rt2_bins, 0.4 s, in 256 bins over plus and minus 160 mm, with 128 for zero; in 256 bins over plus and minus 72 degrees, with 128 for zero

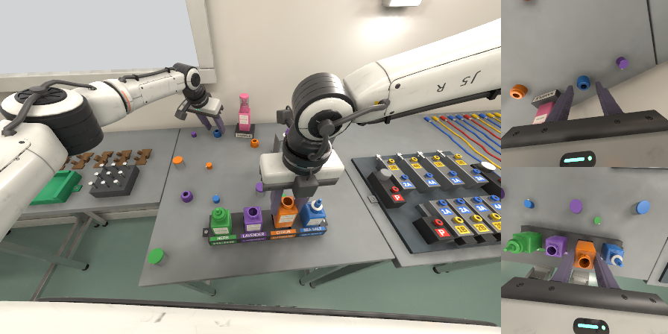R 335 -72 114, 0 0 -100, 15 -99 0, 43. L 722 173 39, 34 -12 -93, 32 95 0, 54. Base. Camera 147 3 483, 64 3 -77, 4 -100 0

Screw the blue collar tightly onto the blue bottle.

0 128 128 108 128 128 128 181 128 128 114 128 128 128 148 128 128 128
